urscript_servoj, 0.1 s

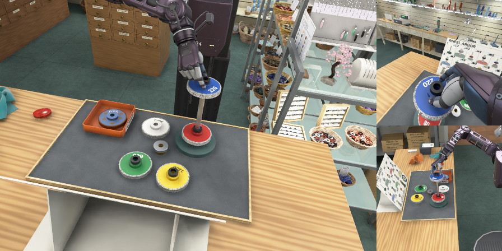R joints 119 33 -104 105 82 -49 92, 533 27 258, 0 51 -86, 100 0 0, 22, tips 13 16 104, 13 62 105, 5 38 52, -9 36 47, -18 35 43. Torso joints 655. Base. Camera 1192 36 661, -75 -4 -66, -14 99 10
servoj([2.0738, 0.5706, -1.8218, 1.8284, 1.4239, -0.8618, 1.5978])
rq_move(186)
set_thumb([0.013, 0.016, 0.104])
set_index([0.013, 0.062, 0.105])
set_middle([0.005, 0.038, 0.052])
set_ring([-0.009, 0.036, 0.047])
set_little([-0.018, 0.035, 0.043])
set_torso([0.655])
set_base([0.000, 0.000, 0.0000])

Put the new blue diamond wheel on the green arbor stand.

servoj([2.0417, 0.5765, -1.8355, 1.8514, 1.3654, -0.8439, 1.6345])
rq_move(235)
set_thumb([0.015, 0.035, 0.100])
set_index([0.015, 0.042, 0.100])
